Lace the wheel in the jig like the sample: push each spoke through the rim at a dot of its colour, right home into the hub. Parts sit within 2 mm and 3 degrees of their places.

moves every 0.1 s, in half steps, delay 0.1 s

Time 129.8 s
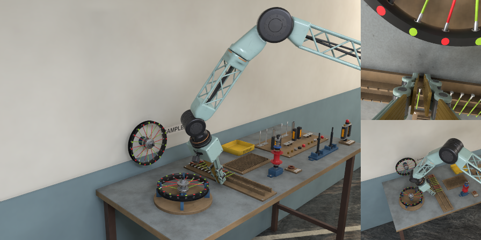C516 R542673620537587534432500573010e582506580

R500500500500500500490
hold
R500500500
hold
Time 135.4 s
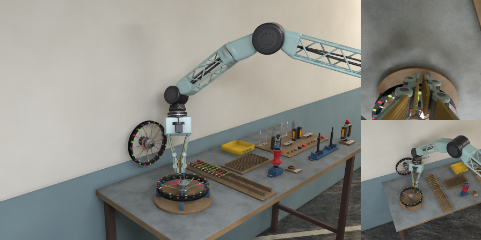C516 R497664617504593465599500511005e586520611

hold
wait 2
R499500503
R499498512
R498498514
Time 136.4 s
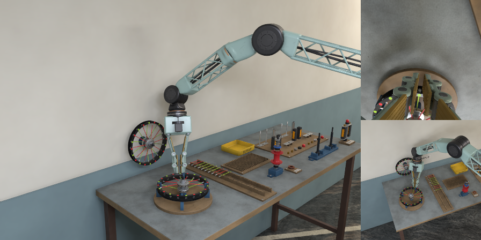C516 R497663619504593465599500511010e586521612

R500500500
hold
hold
R501500497
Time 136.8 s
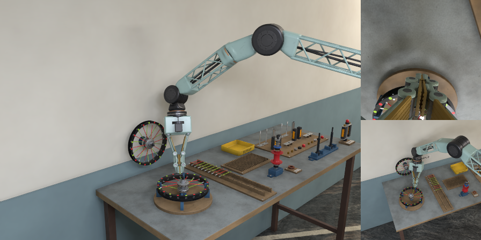C516 R497663619504593465599500511000e586521612

R502502490
R501502488
R500502491
R500500496
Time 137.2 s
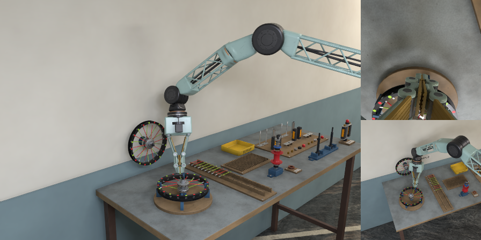C516 R497664618504593465599500511000e586520612

hold
hold
R498492510
R500486518
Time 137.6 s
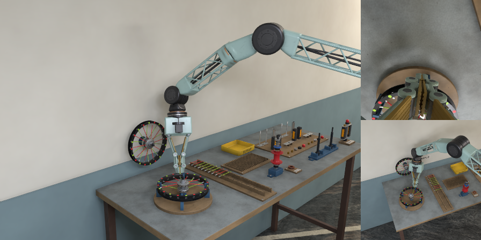C516 R497664617504593465599500511000e586520611

R510488520501494502500
R520494515503482501510
R529496510507462501500
R537498507512442501500
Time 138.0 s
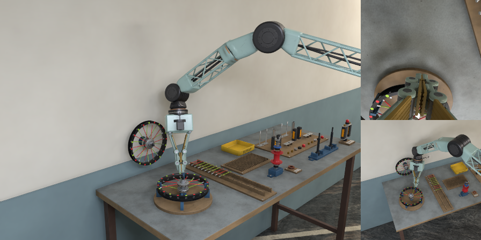C516 R499661621505594466599500517000e587518613

R544500503513426500500
R546502502514418498500
R546502502513416496500
R547502502510414493500
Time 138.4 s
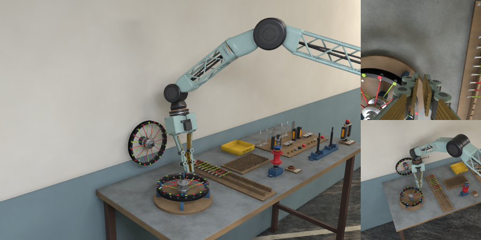C516 R508661622518596479578499563010e586515607

R551504500508414489500
R551508500507414488500
R548508499506412484500
R548508499505412482500
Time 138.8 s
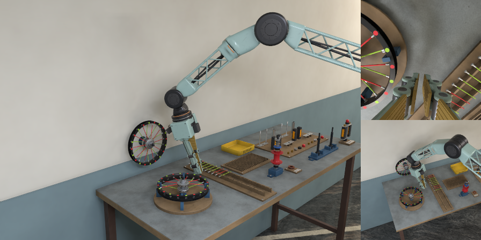C516 R519663622528596499525493596010e585509597

R546512498501412479500
R546512498500414478500
R542514500500424478500
R539516499501436479500
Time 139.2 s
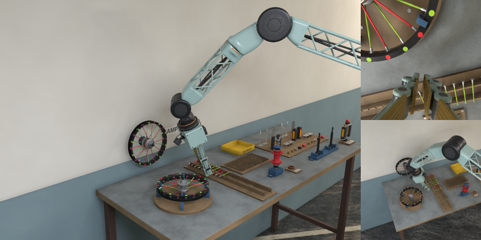C516 R529665622534592520461494592010e584506587

R533514504500458487500
R526514503501480493500
R514508502
R504504500501498497500
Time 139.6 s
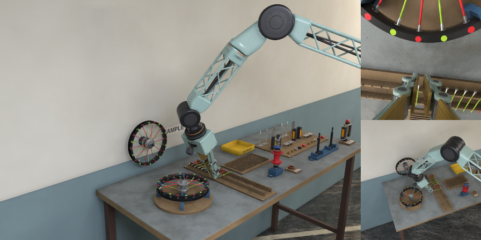C516 R536668623534589532433500574010e583504582

hold
R500500500
R500502500
R501510502
